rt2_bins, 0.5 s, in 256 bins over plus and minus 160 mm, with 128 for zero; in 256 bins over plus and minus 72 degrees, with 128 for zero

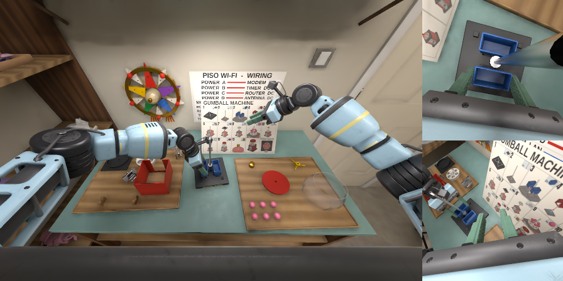R 612 -172 274, 35 63 -70, 87 -49 0, 29. L 521 34 68, 6 -36 -93, -99 -16 0, 69. Base. Head 0 44. Camera 121 0 627, 72 0 -70, 0 -100 0

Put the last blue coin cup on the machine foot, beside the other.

0 128 128 128 128 128 128 187 128 128 125 128 128 127 118 128 128 128 128 128
